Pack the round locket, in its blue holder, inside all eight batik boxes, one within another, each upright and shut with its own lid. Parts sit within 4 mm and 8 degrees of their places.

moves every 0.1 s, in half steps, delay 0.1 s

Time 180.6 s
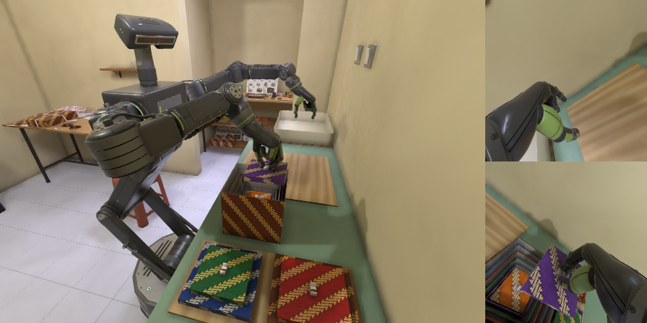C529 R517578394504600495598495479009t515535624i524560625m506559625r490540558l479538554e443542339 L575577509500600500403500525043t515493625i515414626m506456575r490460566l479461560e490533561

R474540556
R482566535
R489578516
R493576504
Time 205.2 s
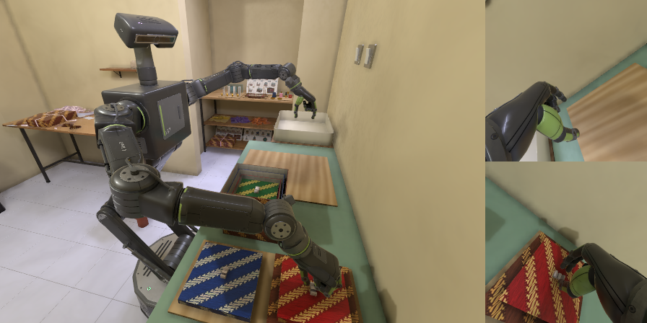C529 R544627330500600501597500478021t515529624i523565626m506565625r490540566l479539560e444566340 L574577508500600500403500525043t515493625i515414626m506456575r490460566l479461560e490533561

R498506501
R497508502
R497508502
R498508501
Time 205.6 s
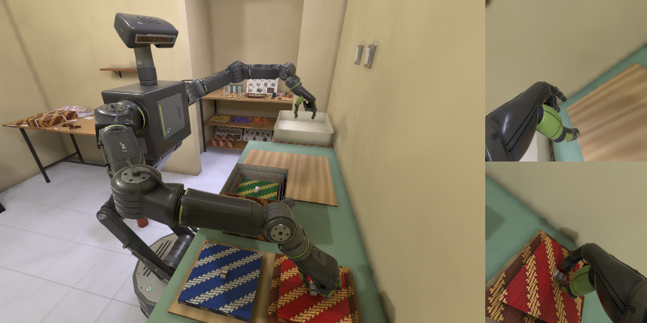C529 R544629330500600501597500478021t515529624i523565626m506565625r490540566l479539560e445567340 L575577508500600500403500525043t515493625i515414626m506456575r490460566l479461560e490533561

R497506499
R498506501
R498506501
R498506501
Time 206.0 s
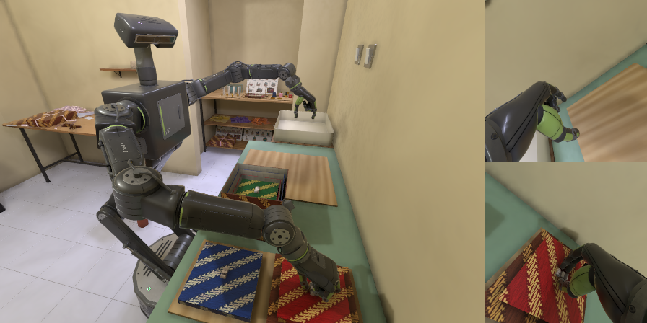C529 R544631330500600501597500478021t515529624i523565626m506565625r490540566l479539560e445568341 L574577508500600501403500525043t515493625i515414626m506456575r490460566l479461560e490533561

R498498501i501500500
R496496500
hold
hold
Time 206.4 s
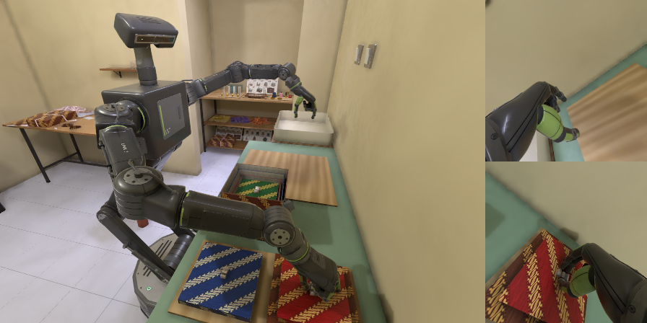C529 R544631330500600501597500478020t515529624i524564626m506565625r490540566l479539560e445568341 L574577508500600500403500525043t515493625i515414626m506456575r490460566l479461560e490533561

hold
R498498501
Rt500505500i500494500m500495500
hold
Ri500493500m500495500
Ri499493499m500495500
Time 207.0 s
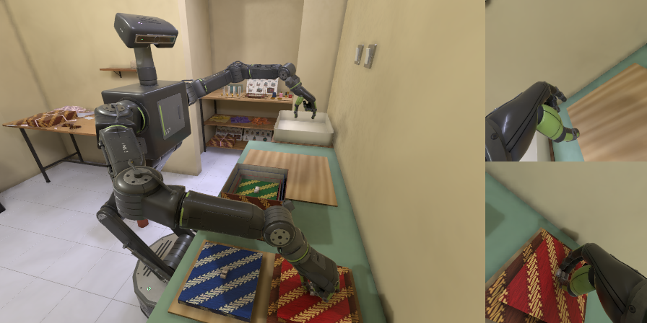C529 R544631330500600501597500478013t515532624i524560626m506561625r490540566l479539560e445568341 L574577508500600500403500525043t515493625i515414626m506456575r490460566l479461560e490533561

Rt500499500i499498499m500495500
Rt500501500i499497499m500499500
Rt501509498i499495499m500498499
Rt502515495i499492498m500496497r500500497l500500497
